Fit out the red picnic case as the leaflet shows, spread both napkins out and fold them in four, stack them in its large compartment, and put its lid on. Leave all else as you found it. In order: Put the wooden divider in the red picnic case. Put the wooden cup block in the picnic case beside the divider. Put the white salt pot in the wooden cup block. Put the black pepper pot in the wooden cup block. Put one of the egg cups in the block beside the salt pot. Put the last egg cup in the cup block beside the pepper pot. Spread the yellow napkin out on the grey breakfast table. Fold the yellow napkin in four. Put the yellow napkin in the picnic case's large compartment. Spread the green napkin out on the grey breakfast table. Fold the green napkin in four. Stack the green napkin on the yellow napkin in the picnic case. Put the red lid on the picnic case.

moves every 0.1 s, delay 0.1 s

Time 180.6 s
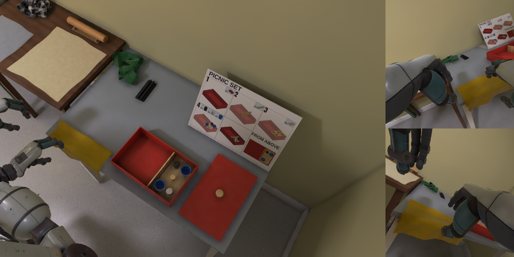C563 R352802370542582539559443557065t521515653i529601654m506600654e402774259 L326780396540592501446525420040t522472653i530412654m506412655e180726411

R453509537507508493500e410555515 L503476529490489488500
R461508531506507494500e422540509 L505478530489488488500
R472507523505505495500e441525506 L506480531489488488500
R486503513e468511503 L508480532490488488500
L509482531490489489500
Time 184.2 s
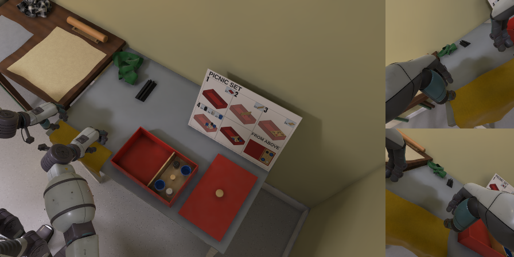C563 R399805376509599515553483583024t522536653i529580655m506581655e425747239 L355805404509599515446517417024t521464653i530420654m506420655e229743420

hold
R500501500
hold
hold
R500501501
hold
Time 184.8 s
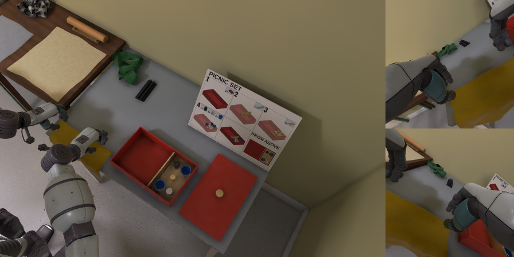C563 R399805376509598515553483583024t521536653i529580655m506581655e425747239 L355805404509599514446517417024t521464653i530420654m506420655e229743420

R500501500
hold
hold
R500505499503500498500 L499505499503500498500
R499511498506500495500 L499511498507500495500
R497519497510500493500 L497519496510500493500e496514490
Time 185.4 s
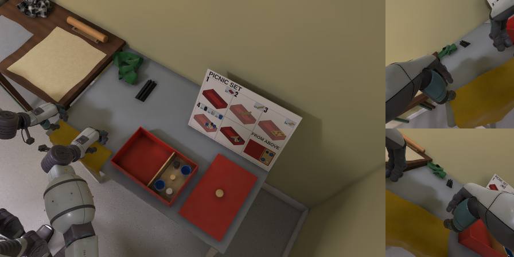C563 R399808376512598518553478582024t521536653i529580655m506581655e424748237 L355807405512598518447522418024t521464653i530420654m506420655e228745419

R497520497512500492500 L497520495511500492500e496515489
R498518497510500494500 L498518496509500493500e497513490
R499515498506500496500 L499515497506500496500
R499513499 L500512500503500498500
R500513499 L500513500
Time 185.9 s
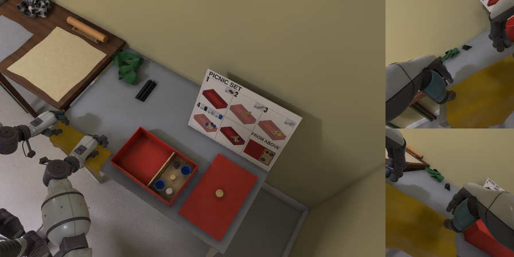C563 R398816376520593531550463578025t521536653i529580655m506581655e418754232 L354815404520593531449537422024t521464653i530420654m506420655e227750415

R500509500 L500509500
hold
hold
hold
hold
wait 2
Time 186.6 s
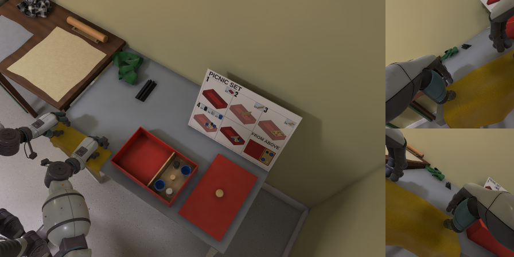C563 R398818376520593531550463578025t521536653i529580655m506581655e417755232 L354817404520593531449537422024t521464653i530420654m506420655e227751414

R500499500
hold
R500499500
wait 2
R500501500 L500501500
R500503500 L500502500
L500502500
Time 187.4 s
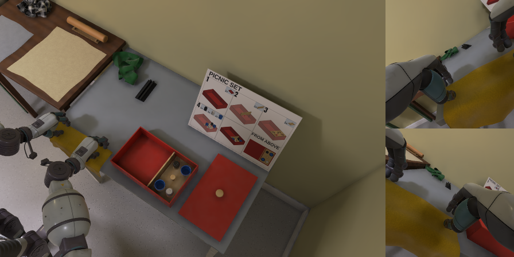C563 R398818376520593531550463578025t521536653i529580655m506581655e417755232 L354817404520593531449537422024t521464653i530420654m506420655e227751414

hold
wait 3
R500502500 L500503500
R500503500 L500504501
hold
R501503501t500498501 Lt500502501
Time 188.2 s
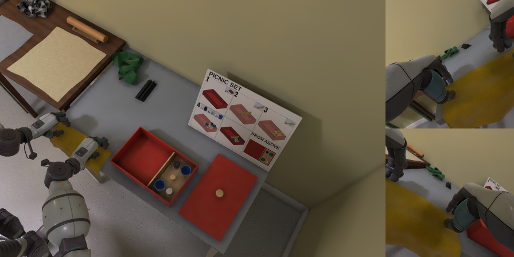C563 R398818375520593531550463578023t521537653i529580655m506581655e417755232 L354817403520593531449537422022t521463653i530420654m506420655e227751413

Lt500503501
Rt500497501
Rt500496501 Lt500504501
R502503503 L503503504
R505503507 L506503509t500505501
R507503511t500496501e502501508 L509503514e506496503
R509503513 L511504517e507495504
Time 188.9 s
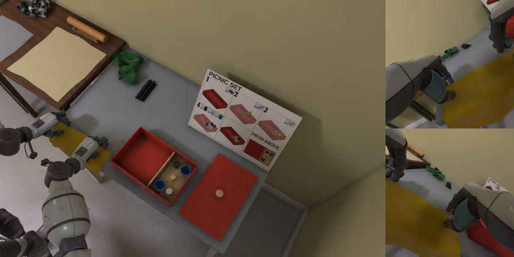C563 R398818376520593531550463578024t521536653i529580655m506581655e417755233 L355817405520593531449537422024t521464653i530420654m506420655e228751414

R509503512t501497500 L511504518e507496503
R509503511 L510504516e505498502
R507502509 L507502513e504499502
R505498506 L504499508e502499502
R502491502 L502492504t500501500e500497502
